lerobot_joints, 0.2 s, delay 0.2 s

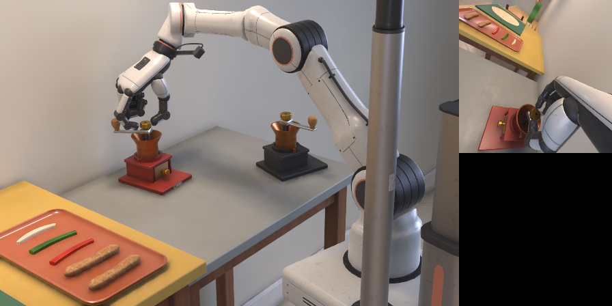R joints -5 40 57 9 93 -115, 723 188 146, 1 0 -100, 9 100 0, 17, tips 24 39 154, 25 94 156, 9 62 105, -14 57 93, -31 56 85. Torso joints 401. Camera -890 1081 866, 74 -54 -40, -59 -80 -3
{"j1.pos": -4.6, "j2.pos": 39.6, "j3.pos": 57.3, "j4.pos": 9.3, "j5.pos": 92.9, "j6.pos": -114.5, "grip.pos": 13, "thumb_x.pos": 24.1, "thumb_y.pos": 39.1, "thumb_z.pos": 154.4, "index_x.pos": 24.6, "index_y.pos": 94.1, "index_z.pos": 156.1, "middle_x.pos": 8.6, "middle_y.pos": 61.6, "middle_z.pos": 105.3, "ring_x.pos": -13.9, "ring_y.pos": 57.2, "ring_z.pos": 93.5, "little_x.pos": -30.6, "little_y.pos": 55.5, "little_z.pos": 84.7, "t1.pos": 401.0}

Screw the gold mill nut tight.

{"j1.pos": -4.7, "j2.pos": 46.9, "j3.pos": 45.4, "j4.pos": 2.7, "j5.pos": 107.5, "j6.pos": -126.6, "grip.pos": 13, "thumb_x.pos": 24.2, "thumb_y.pos": 39.5, "thumb_z.pos": 154.4, "index_x.pos": 24.6, "index_y.pos": 93.2, "index_z.pos": 156.0, "middle_x.pos": 8.8, "middle_y.pos": 62.0, "middle_z.pos": 105.3, "ring_x.pos": -14.2, "ring_y.pos": 57.5, "ring_z.pos": 93.3, "little_x.pos": -30.1, "little_y.pos": 55.7, "little_z.pos": 83.9, "t1.pos": 401.1}
